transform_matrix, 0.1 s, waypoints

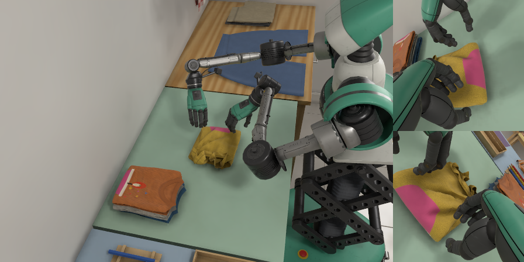R 568 -33 77, 1 0 -100, -40 92 0, 36, tips 15 21 124, 21 72 125, 4 72 125, -13 73 121, -27 75 109. L 415 -29 77, -1 -1 -100, -94 -34 1, 36, tips 15 -21 124, 21 -72 125, 4 -72 125, -13 -73 122, -28 -75 109. Base. Camera 267 1043 1067, 21 -70 -68, -97 -24 -6
right matrix: -0.918 -0.396 0.008 0.568 -0.396 0.918 0.003 -0.033 -0.008 -0.001 -1.000 0.077; gripper: 0.036; thumb: 0.015 0.021 0.124; index: 0.021 0.072 0.125; middle: 0.004 0.072 0.125; ring: -0.013 0.073 0.121; little: -0.027 0.075 0.109
left matrix: 0.342 -0.940 -0.005 0.415 -0.940 -0.342 -0.008 -0.029 0.006 0.008 -1.000 0.077; gripper: 0.036; thumb: 0.015 -0.021 0.124; index: 0.021 -0.072 0.125; middle: 0.004 -0.072 0.125; ring: -0.013 -0.073 0.122; little: -0.028 -0.075 0.109
base: 0.000 0.000 0.000

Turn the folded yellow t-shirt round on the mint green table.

right matrix: -0.912 -0.411 0.008 0.566 -0.411 0.912 0.005 -0.035 -0.009 0.001 -1.000 0.072; gripper: 0.037; thumb: 0.015 0.020 0.124; index: 0.021 0.073 0.125; ring: -0.013 0.072 0.121; little: -0.027 0.076 0.109
left matrix: 0.397 -0.918 -0.005 0.416 -0.918 -0.397 -0.008 -0.034 0.005 0.008 -1.000 0.072; index: 0.021 -0.073 0.125
base: -0.001 0.001 -0.001
